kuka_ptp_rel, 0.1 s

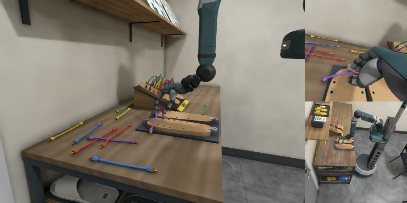R joints -14 64 118 -54 35, 555 155 84, 23 41 -88, 96 -23 14, 23, tips 15 28 124, 24 66 126, 7 66 125. Torso joints 805. Base. Camera 219 822 307, 48 -84 -25, -87 -50 1

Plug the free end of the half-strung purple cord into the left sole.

PTP_REL {A1 -1.91, A2 0.75, A3 -1.61, A4 0.79, A5 -1.47}
GRIP(23.3)
